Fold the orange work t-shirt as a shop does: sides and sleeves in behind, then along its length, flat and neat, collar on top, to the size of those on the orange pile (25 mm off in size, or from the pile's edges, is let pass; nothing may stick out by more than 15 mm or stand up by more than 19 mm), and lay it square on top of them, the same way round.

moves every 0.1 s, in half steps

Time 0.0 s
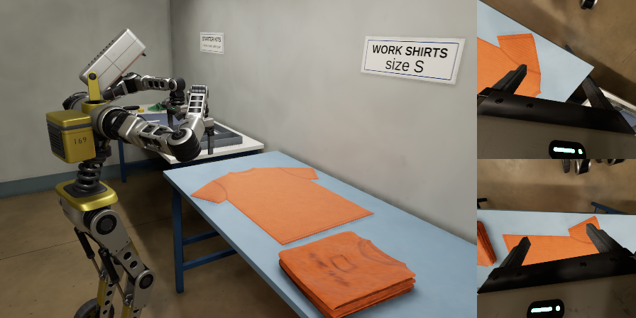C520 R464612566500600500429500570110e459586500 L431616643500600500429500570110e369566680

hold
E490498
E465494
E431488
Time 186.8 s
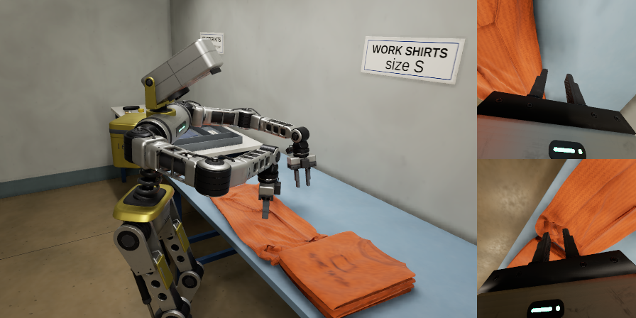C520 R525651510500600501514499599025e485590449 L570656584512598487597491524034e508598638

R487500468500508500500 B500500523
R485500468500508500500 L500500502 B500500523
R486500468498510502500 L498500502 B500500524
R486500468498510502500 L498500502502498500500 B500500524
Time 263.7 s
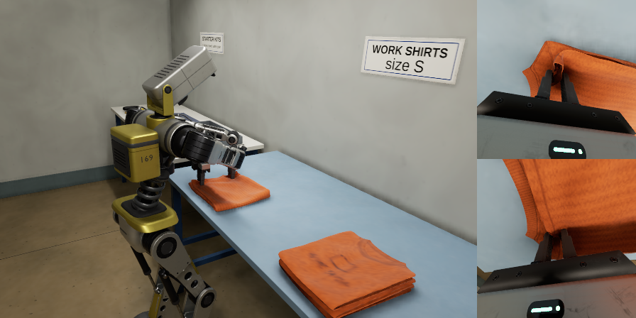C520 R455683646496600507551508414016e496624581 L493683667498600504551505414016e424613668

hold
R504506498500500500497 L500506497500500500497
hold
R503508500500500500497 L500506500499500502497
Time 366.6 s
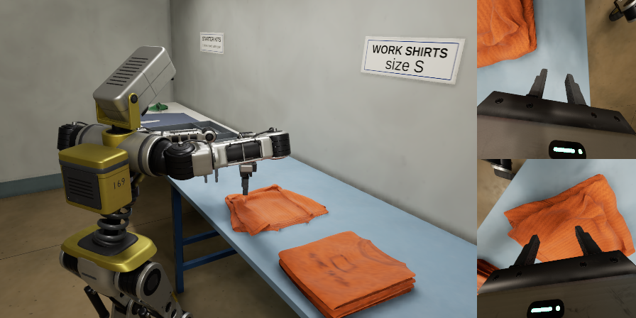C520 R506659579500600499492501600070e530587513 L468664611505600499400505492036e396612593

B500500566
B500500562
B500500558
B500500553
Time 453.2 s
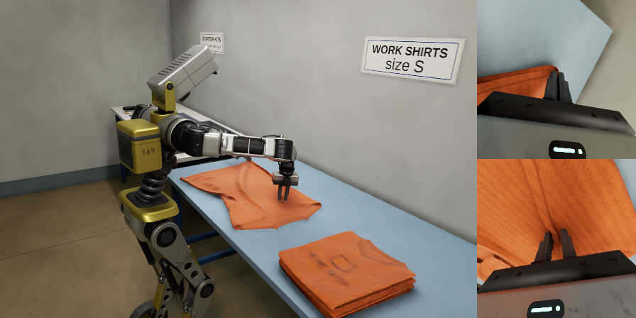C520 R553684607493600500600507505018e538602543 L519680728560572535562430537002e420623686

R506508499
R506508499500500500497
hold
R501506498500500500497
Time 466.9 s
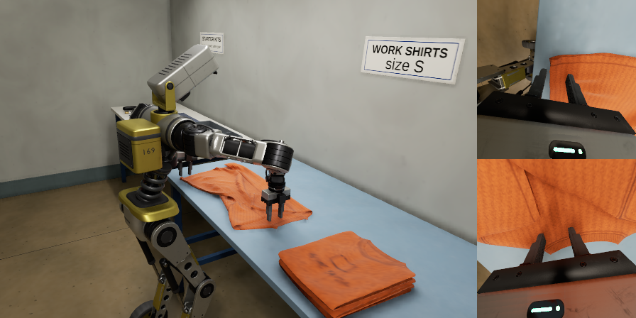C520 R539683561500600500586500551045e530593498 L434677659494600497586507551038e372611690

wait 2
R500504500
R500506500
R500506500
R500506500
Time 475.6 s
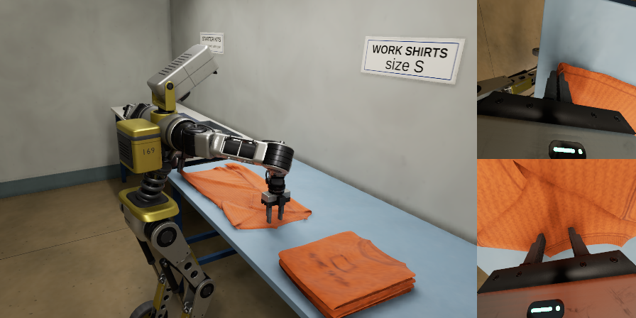C520 R539685561500600500586500551045e531594499 L425679672483598490584520550002e366605688

L487504513496500507500
L488504511497500505500
L489504510499500506500
L494502506
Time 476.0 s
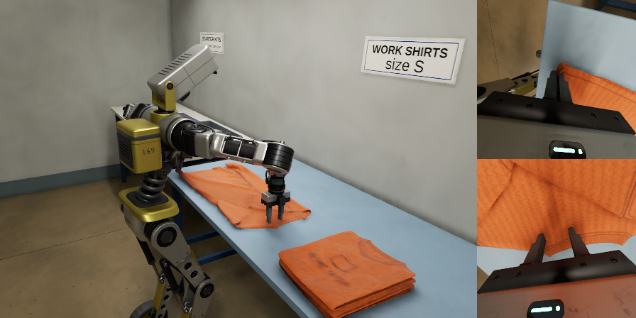C520 R539685561500600500586500551045e531594499 L422680674479597488583525549002e365605688

hold
L499500502500500500500
hold
hold
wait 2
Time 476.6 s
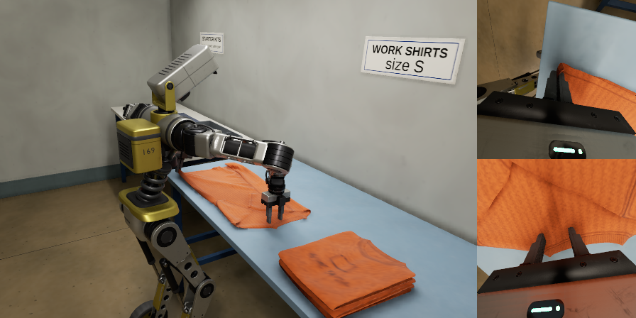C520 R539685561500600500586500551045e531594499 L422680674479597487583524549002e365605688

R499490502500498500490
R496478502500496500500
R492474505501496498500
R489474507501496498500
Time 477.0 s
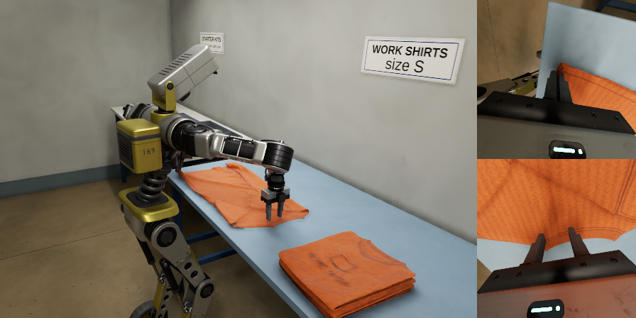C520 R538681561500600500585500553045e530593498 L422680674479597487583525549002e365605688

R484476514501490498500
R475480522503486499500
R459482536503482499500
R447482547501480498500
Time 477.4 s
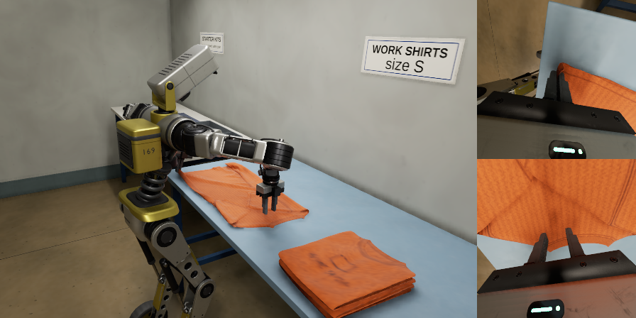C520 R532676566501600502579498561035e531592500 L422680674479597488583525549002e365605688

R438486553501480498500
R437490552503482499500e523490562
R444494548503482499500e521490560
R451498540501482498500e517500556
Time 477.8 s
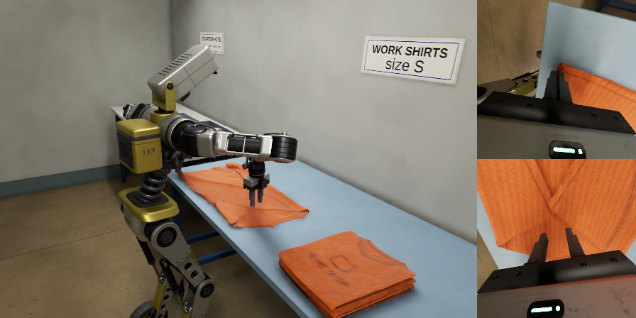C520 R520674578503600503570496572035e536591512 L422680674479597488583525549002e365605688

R454504535501484498500e514504553
R457510535503486499500e511506554
R461512532503486499500e509512550
R467514526501486498500
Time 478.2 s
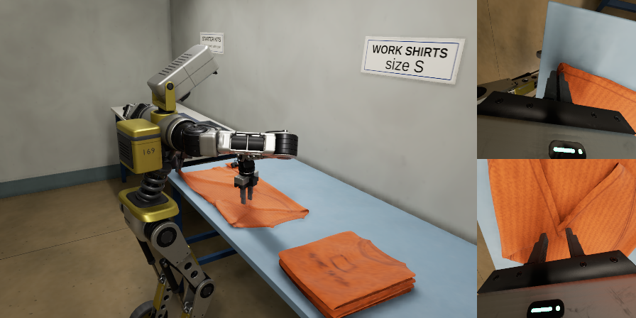C520 R510676585503600504561494579035e539592524 L422680674479597487583525549002e365605688

R475516517501486498500
R485516512501488498500
R491518506
R495520504
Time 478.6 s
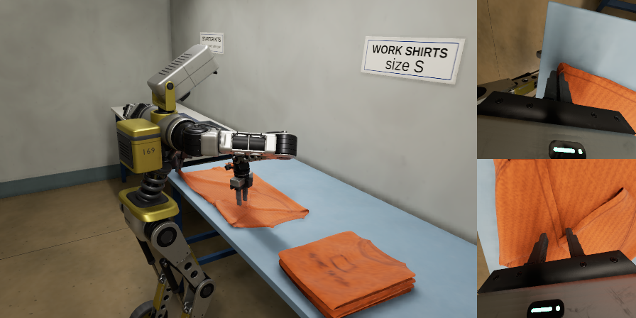C520 R506679588504600505554493584035e539595530 L422680674479597488583525549002e365605688

R499522502
R499522502
hold
R500504500
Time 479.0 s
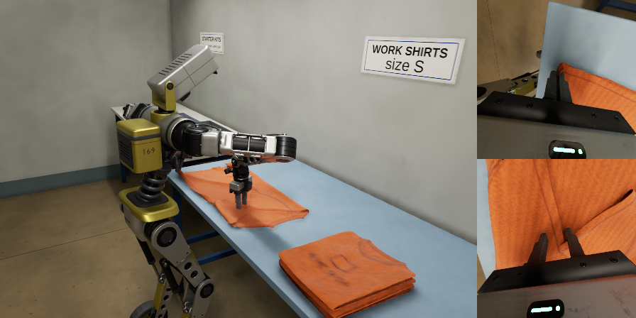C520 R506683589504600505554494584035e539598531 L422680674479597488583525549002e365605688

hold
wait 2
R500502500
R500504500
R500506500
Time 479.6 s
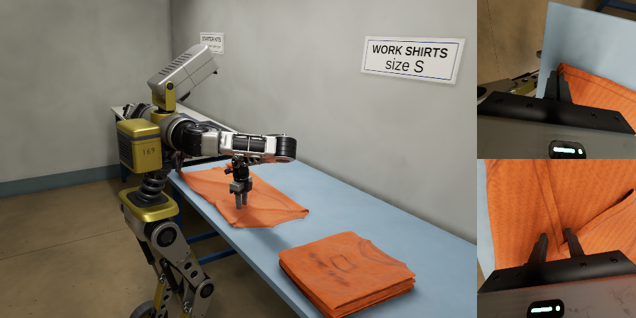C520 R506684589504600505554493584035e539598531 L422680674479597488583525549002e365605688

R500506500
R500506500
R500506500
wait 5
R500504500502500501497
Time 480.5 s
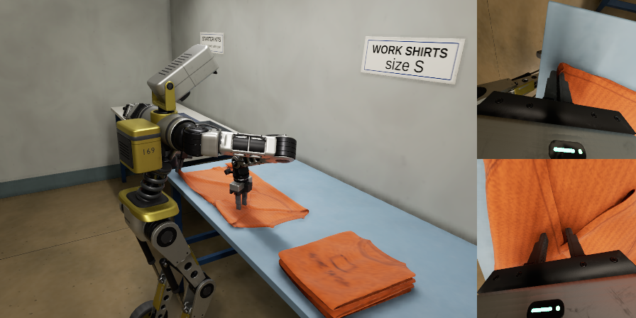C520 R506684589504600505554494584035e539598532 L422680674479597488583525549002e365605688

R499504497
R498504496500500500497
R498504496
R498506496501500498497
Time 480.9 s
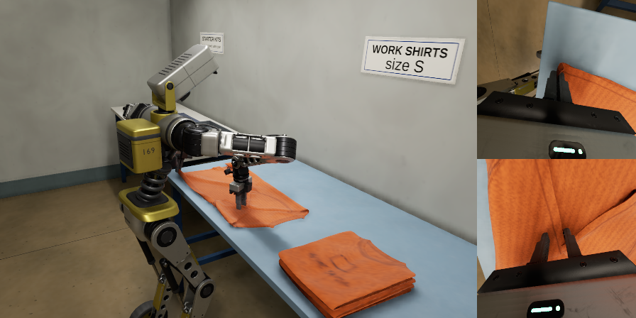C520 R505684588503600505554494584029e539598531 L422680674479597487583525549002e365605688

R497506493
R497506493500500500497
R495506492
R497506493500500500497
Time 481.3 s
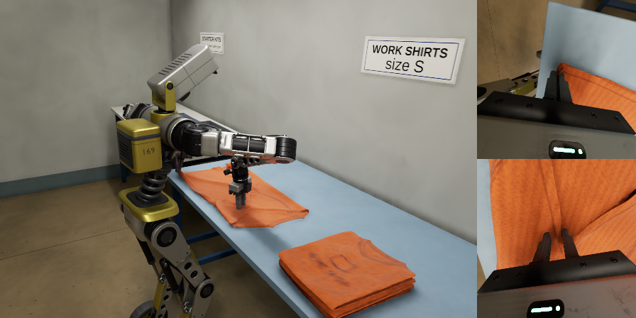C520 R505684587504600505554493584023e539598530 L422680674479597488583525549002e365605688

R495506492
R497506493500500500497
R495506492
R497506493499500502497
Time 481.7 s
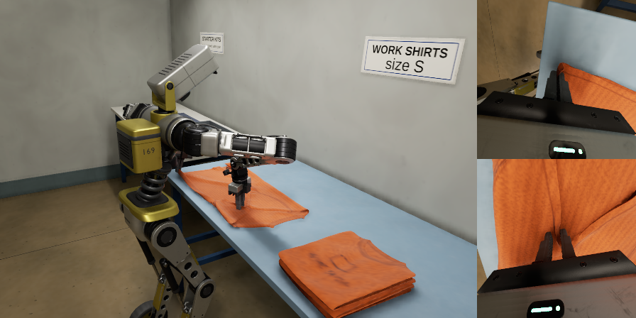C520 R504684586504600506554493584016e539599530 L422680674479597488583525549002e365605688

R495506492
R497506493500500500497
hold
R499506497500500500497
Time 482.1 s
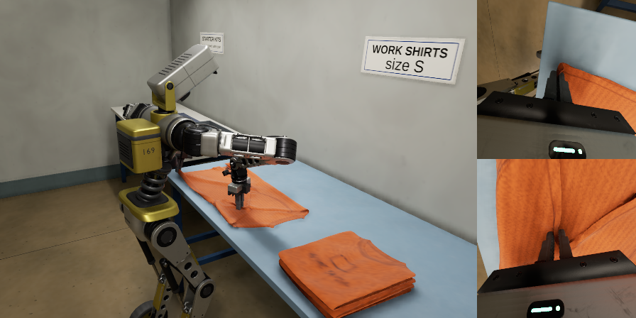C520 R504684586504600506554493584010e539599529 L422680674479597488583525549002e365605688

R499504497
R499504497500500500497
hold
hold
R500504500
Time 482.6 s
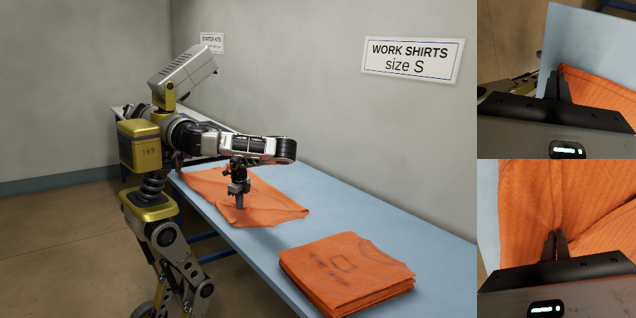C520 R504684585504600506554493584005e539599529 L422680674479597488583525549002e365605688

hold
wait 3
R501496498496500502500 L503492502
R503488499492500505500 L508482503
R505482503492500505500 L511478505
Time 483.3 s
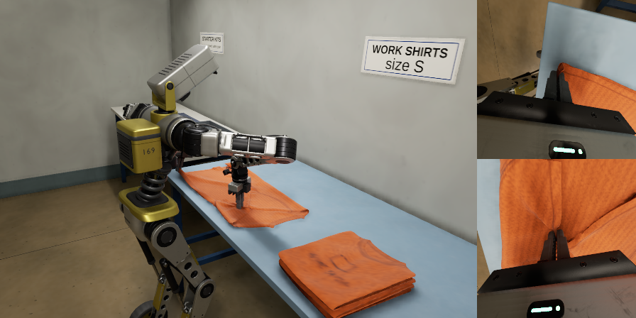C520 R504683585502600503554497584004e539598529 L423678675479597488583525549002e365605688

R508480505492500505500 L513478506499500502500
R508480505492500505500 L514480508
R510480506492500505500 L517482511
R510482506492500505500 L520482510499500502500
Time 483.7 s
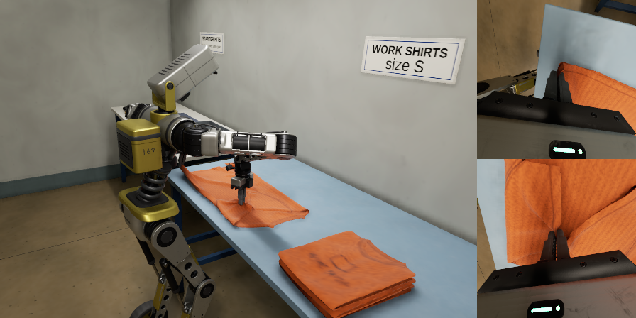C520 R506679587499600497554503584004e539595531 L426673676478597487583525549002e368605689

R510482506491500506500 L520482510498500503500
R515482510491500506500 L523484512497500505500
R517482511491500506500 L526484514497500505500
R520484513490500508500 L530484516497500505500
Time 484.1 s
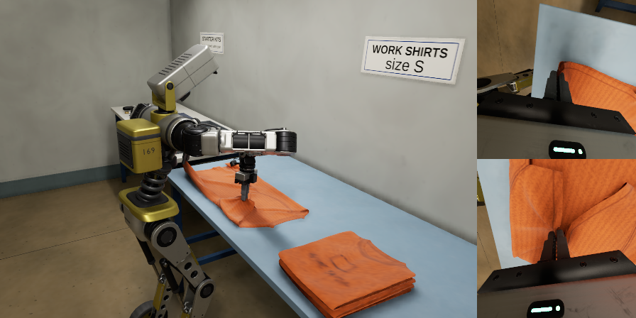C520 R509675588494599491554511584004e539592533 L431669679475596485582529549002e373607691

R524484515489500507500 L532486517496500507500
R525486516490500505500 L535488520496500507500
R524486515492500505500 L535488520497500505500
R515492510495500504500 L523492512
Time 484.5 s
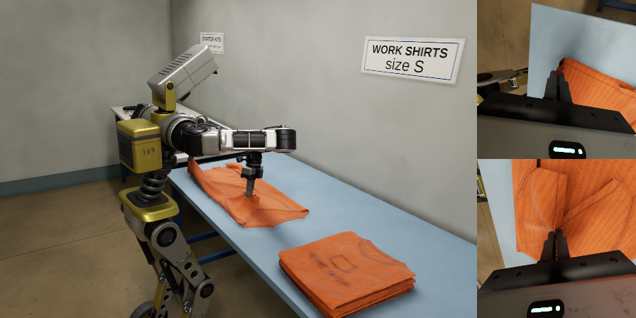C520 R514671592489598483553520583004e539591536 L438666683471594482581534548002e382610693

hold
R501500498
hold
hold
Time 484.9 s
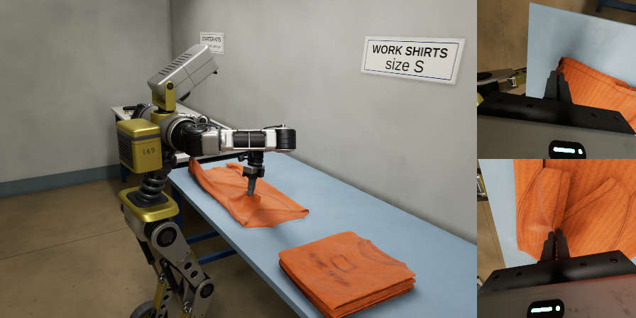C520 R515671592488598483553521582004e539591537 L439666684471594482581534548002e383610693

hold
hold
L498502499
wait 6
R512500507495500504500 L514500508497502505500
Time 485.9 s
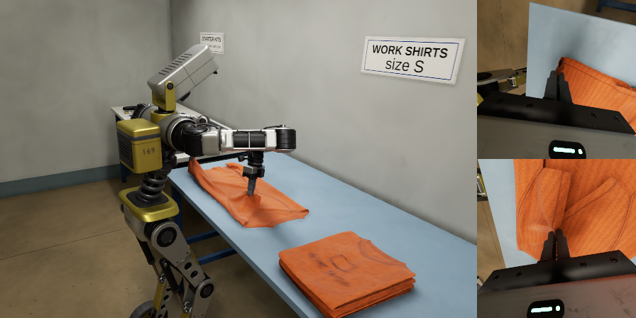C520 R515671592488598483553521582004e539591537 L439666683471594482581534548002e383611693

R522500514490500505500 L528502515495502511500
R525502516489500507500 L534504517494500513500e555504506
R525502516489500507500 L530506516494500510500e551492506
R524500515489500507500 L528504515495500508500e549490505
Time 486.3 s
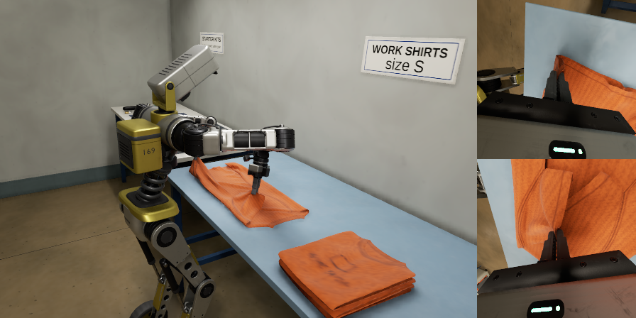C520 R520671595483595475551530580004e539592542 L446667687463590478578543546002e394611694

R522500514489500507500 L526506514495500511500e550488503
R523502512489500507500 L525508513495500511500e551490501
R523502512490500505500 L525508513494500510500e550490499
R521504511490500505500 L523510512494500510500e550492496
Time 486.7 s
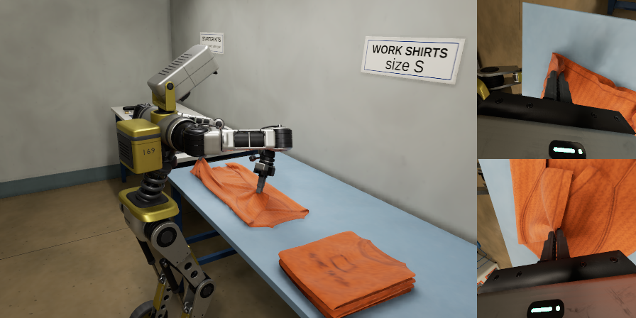C520 R525671598479592467550539577004e538594549 L451669690456586474574551544002e405609694

R519504512489500507500 L521512511495500508500e548492495
R519506512489500507500 L520514510495500508500e546492494
R520510510490500505500 L520516510496500510500e549496490
R518514509489500507500 L518520509496502510500e546504486
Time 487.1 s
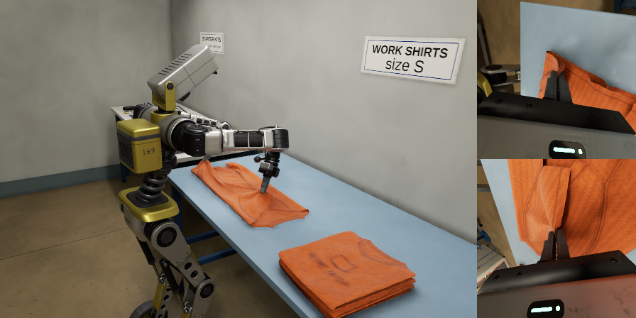C520 R530673600474588459548548574004e536597556 L456672692450581471570558542002e416608692

R516516508489500507500 L516522508495502508500
R515516510490500505500 L515524507495500508500
R514516508491500506500 L514524504496500507500
R510510504 L508514503498500503500
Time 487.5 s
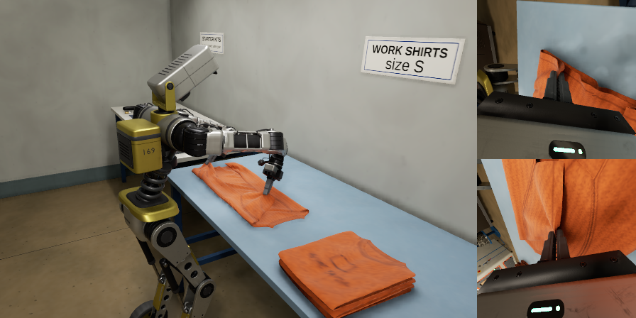C520 R533676602469582453545557569004e532602564 L459677694445577468566564539002e425611688

L502506501
R500500500
hold
hold
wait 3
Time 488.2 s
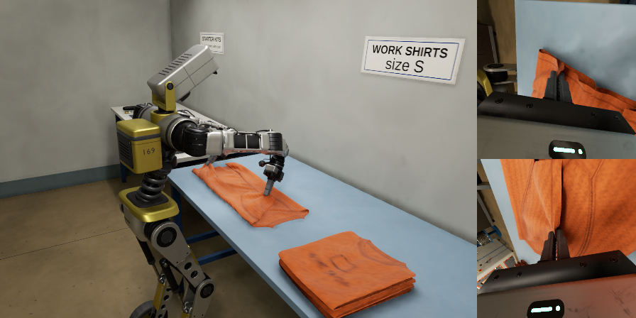C520 R533677602469582452545557569004e532603565 L459677694445577468566564539002e426612688

R503500502 L503500502502500497500
R505502503504498498500 L507502504503500495500
R506504506505498496500 L507502507504500493500
R506502506505500496500 L507502504504500493500
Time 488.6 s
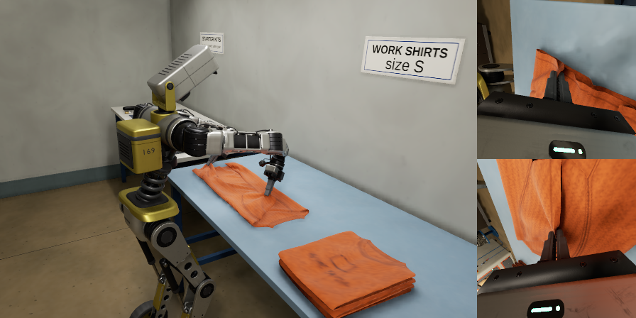C520 R534678603471584454545554571004e532603565 L461678695448580470569560540002e425611688

L505502503503500495500
R502500501
hold
hold
hold
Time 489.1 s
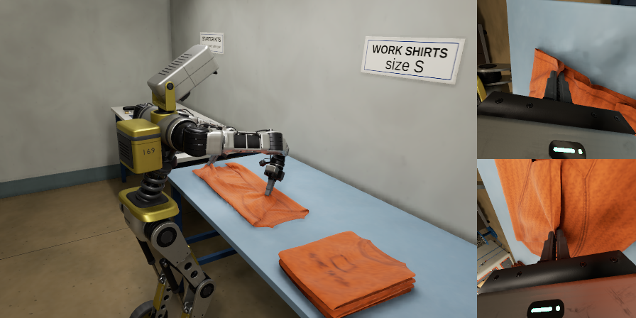C520 R535678604471585455545553571004e532603565 L461678695449581471570559541002e425611689

R500500500505500496526 L500500500504500493527
R502502501511500493500 L502502501507500488500
R503500502514500492500 L503502502508498486500
R505502503514500492500 L505502503508498484500
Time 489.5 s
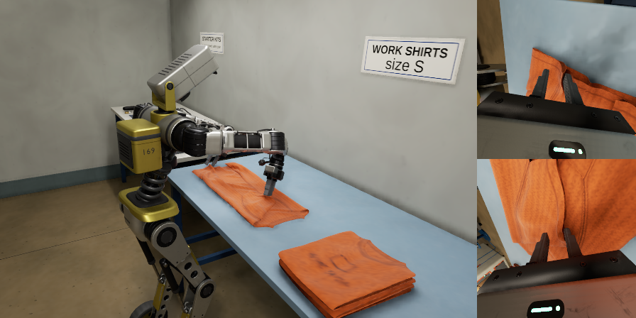C520 R535678604475588461547547575030e534601561 L462678695455585474573552544029e420610690

R505502503514500492500 L505502503508500484500
R504502505515500491500e510484480 L505502503510500485500
R505502508515500491500 L507504504511500483500
R506504506516500489500 L507504504512500481500
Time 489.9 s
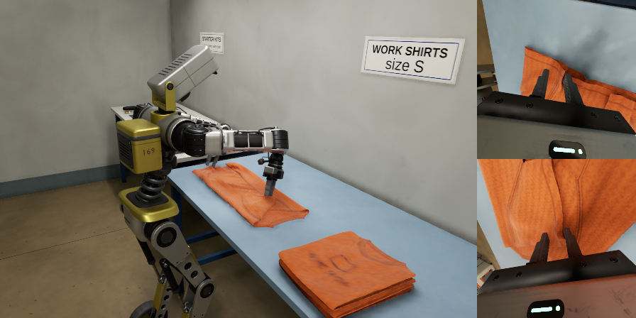C520 R536678605481594471550535579030e536598556 L463679696466592481579539547029e413609693

R507504507519500488500 L508506505511500479500
R509506508520500487500 L510508506512500477500
R510508511520500487500 L512508507514500478500e468490506
R511508512519500488500 L514508508514500478500
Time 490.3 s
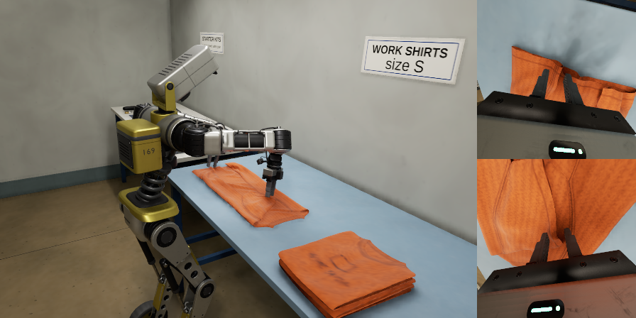C520 R538680607491598485553518583030e538596549 L465680697482598490584521550029e406608694

R511506512518500490500 L515506510512500481500
R514504511514500492500 L515506510508500484500
R515502514509500494500 L519504512506500487500
R517502515505500496500 L519502512504500493500
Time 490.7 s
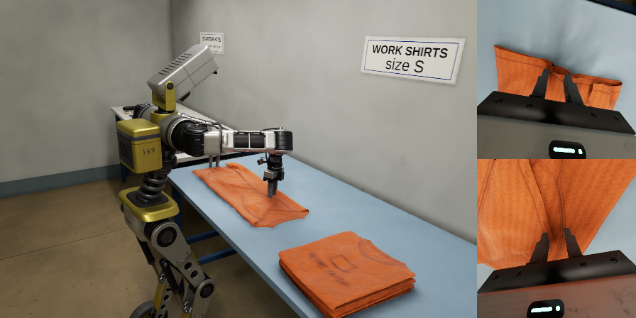C520 R541680609497600496553505584030e538596546 L469682700495600496586506551029e402607695

R517504518504500498500 L521502511503500495500
R519504519504500498500 L523502512503500495500
R515502517504500498500 L520502513503500495500
R515500514504500498500 L519500512503500495500
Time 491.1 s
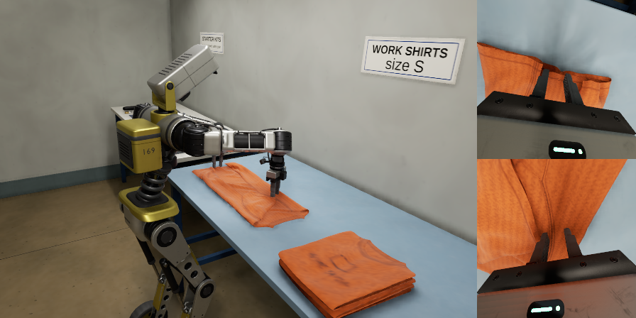C520 R545681613499600498553502585030e538597549 L473682702498600499586502551029e405608694

R514494511504500498500 L515494510502500497500
R510488511 L512488507
R508478510 L510478506
R507468507 L508470505
